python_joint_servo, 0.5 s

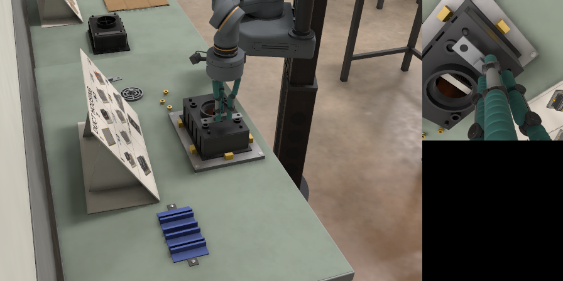R joints -32 -59 49 61 -24 84 -134, 182 554 145, 0 -1 -100, -36 93 -1, 22. Torso joints 828. Base. Camera 160 1778 998, 3 -79 -61, -100 -6 2
arm.servo_j([-0.567, -1.026, 0.854, 1.062, -0.421, 1.460, -2.337])
arm.gripper.move(0.022)
torso.move(0.828)
base.move(0.000, 0.000, 0.000)

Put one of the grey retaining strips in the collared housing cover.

arm.servo_j([-0.571, -1.038, 0.878, 1.057, -0.402, 1.425, -2.322])
arm.gripper.move(0.012)
